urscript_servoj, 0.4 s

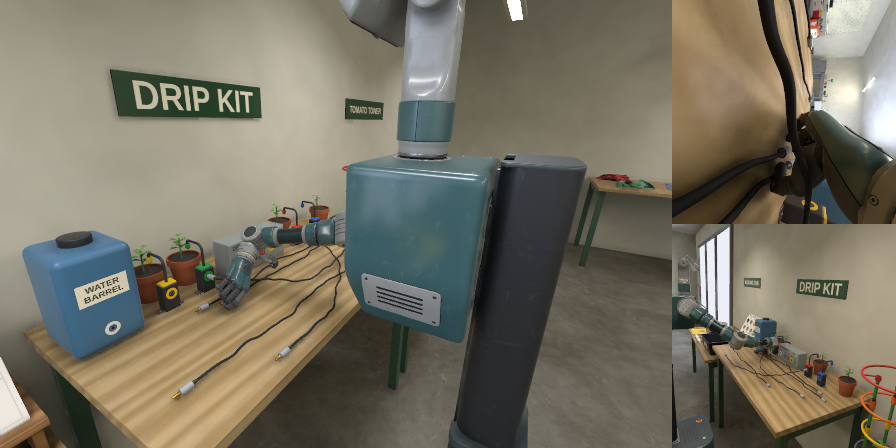R joints 53 27 -56 51 112 -82 -155, 604 -65 1, 39 60 -70, -84 54 0, 21, tips 16 22 106, 17 72 108, 6 44 74, -10 40 66, -21 39 59. Torso joints 742. Base. Camera -74 457 513, 48 -82 -31, -86 -51 2
servoj([0.9241, 0.4717, -0.9774, 0.8960, 1.9581, -1.4253, -2.7103])
rq_move(199)
set_thumb([0.016, 0.022, 0.106])
set_index([0.017, 0.072, 0.108])
set_middle([0.006, 0.044, 0.074])
set_ring([-0.010, 0.040, 0.066])
set_little([-0.021, 0.039, 0.059])
set_torso([0.742])
set_base([0.000, 0.000, 0.0000])

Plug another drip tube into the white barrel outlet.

servoj([0.9221, 0.4715, -0.9749, 0.8827, 1.9607, -1.4294, -2.7161])
rq_move(201)
set_thumb([0.019, 0.022, 0.106])
set_index([0.018, 0.069, 0.108])
set_ring([-0.010, 0.041, 0.066])
set_base([0.000, 0.000, -0.0003])
